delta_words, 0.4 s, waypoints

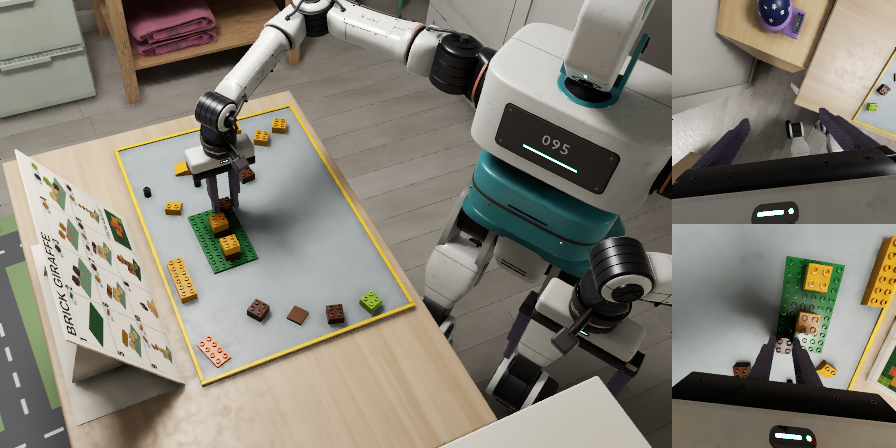R -165 1155 993, 1 100 1, -90 1 -44, 30. L 370 908 483, 0 100 0, -81 0 58, 128. Base. Camera 1193, 5 77 63, 100 -6 0

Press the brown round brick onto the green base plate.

R down 19 close 11 L right 0 B500500500
